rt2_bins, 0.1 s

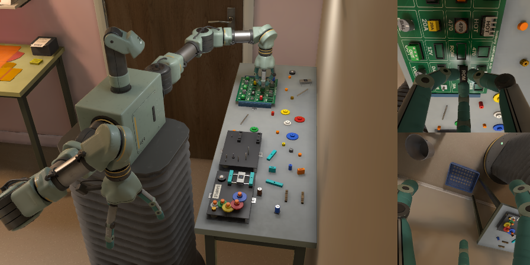R 285 -443 321, 0 0 -100, 0 100 0, 142, tips 0 -82 147, 71 41 147, -71 41 147. L 312 717 70, 0 -5 -100, 75 66 -3, 13, tips 0 15 146, 13 -8 146, -12 -7 146. Base. Camera 788 -1107 1164, -33 74 -59, 92 38 -4

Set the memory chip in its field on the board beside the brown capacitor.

0 128 128 128 128 128 128 0 128 128 128 128 128 128 128 128 128 128 129 122 128 128 128 254 128 128 128 128 128 128 128 127 129 128 128 128
